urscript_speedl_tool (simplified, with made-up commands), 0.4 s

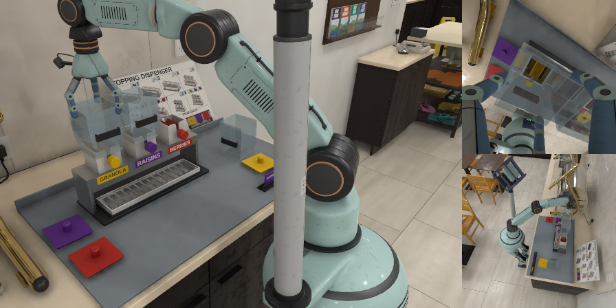R -360 380 941, 0 100 0, 68 0 73, 111, tips 0 -62 147, 57 33 147, -53 32 147. Base. Camera 698, 1 49 87, 100 -1 0

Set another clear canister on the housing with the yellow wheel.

speedl(in_tool([0.002, 0.001, -0.004, 0.00, 0.00, 0.00]), a=5)
rq_move(53)
set_thumb([0.000, -0.044, 0.000])
set_index([0.066, 0.033, 0.000])
set_middle([-0.065, 0.031, 0.002])
set_base([0.000, 0.000, 0.000])
